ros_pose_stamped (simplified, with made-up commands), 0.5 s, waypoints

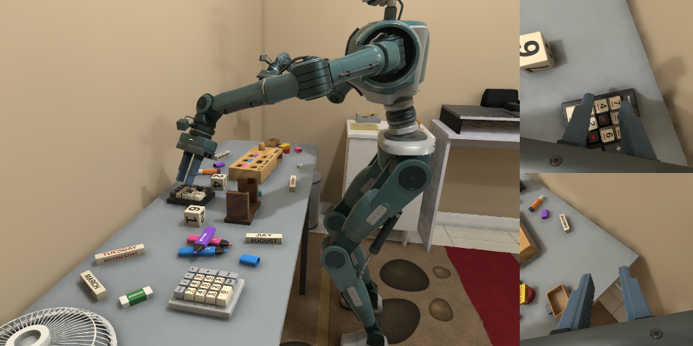R 535 -265 209, 43 63 -64, 82 -57 0, 29. L 562 490 75, 24 42 -87, 87 -50 0, 29. Base. Camera 163 1322 426, 21 -91 -35, -98 -22 0
right_pose: {position: {x: 0.5352, y: -0.2655, z: 0.2092}, orientation: {x: -0.802, y: -0.421, z: -0.374, w: 0.198}}
right_gripper: {position: 0.0290}
left_pose: {position: {x: 0.5620, y: 0.4900, z: 0.0749}, orientation: {x: -0.838, y: -0.485, z: -0.217, w: 0.128}}
left_gripper: {position: 0.0290}
base: {forward: 0.0000, left: 0.0000, turn_left: 0.000}

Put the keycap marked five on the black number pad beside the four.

right_pose: {position: {x: 0.5355, y: -0.2655, z: 0.2085}, orientation: {x: -0.802, y: -0.421, z: -0.374, w: 0.198}}
left_pose: {position: {x: 0.5590, y: 0.4784, z: 0.0866}, orientation: {x: -0.944, y: -0.244, z: -0.214, w: 0.055}}
base: {forward: 0.0000, left: -0.0001, turn_left: 0.000}
